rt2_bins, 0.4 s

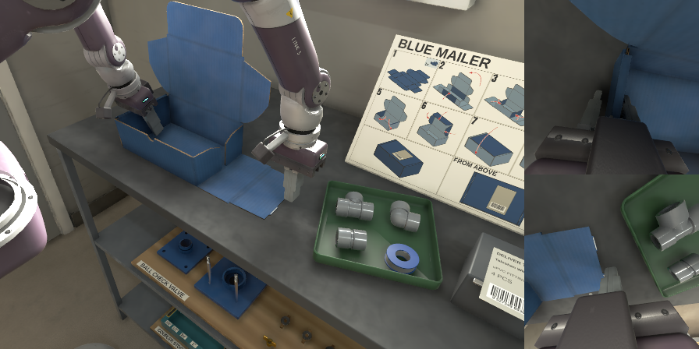R 503 -303 43, -1 0 -100, 1 -100 0, 0. L 516 130 21, 34 -1 -94, 3 -100 2, 36. Base. Camera 27 -558 505, 65 45 -62, 59 -80 4

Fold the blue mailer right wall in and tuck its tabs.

0 137 132 113 128 128 128 254 129 128 133 128 129 128 210 128 128 128
